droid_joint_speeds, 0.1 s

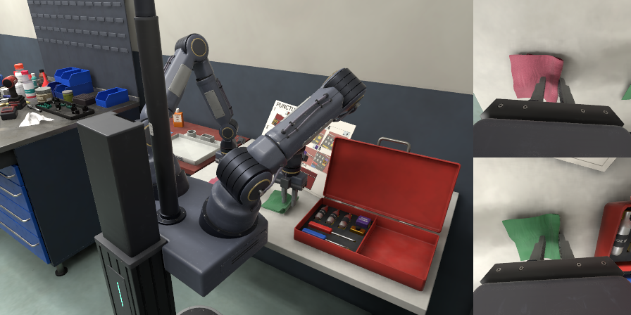R joints 10 54 22 113 -69 40 62, 407 -125 25, 0 0 -100, 10 -100 0, 26. L joints -11 48 -4 119 -48 23 56, 378 136 29, 0 0 -100, 2 -100 0, 26. Torso joints 583. Base. Camera -520 -688 741, 67 59 -45, 65 -76 -2

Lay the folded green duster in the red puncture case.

[0.02, -0.16, 0.11, 0.02, 0.19, 0.12, -0.14, 0.76, 0.30, -0.58, 0.20, 0.22, 0.18, 0.32, -0.42, 0.77, 0.000, 0.000, 0.000, 0.00]
